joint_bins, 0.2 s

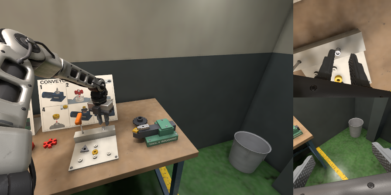R joints 124 127 -35 138 -43 93 8, 160 -332 426, 86 22 -47, 31 -94 12, 110. L joints -42 125 -3 77 -45 54 6, 407 546 90, 0 0 -100, 37 -93 0, 28. Torso joints 451. Base. Head 36 26. Camera 114 54 495, 72 53 -44, 59 -81 0

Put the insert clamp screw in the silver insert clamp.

128 127 126 128 127 126 127 255 132 126 124 130 127 127 129 63 128 128 128 128 128 128
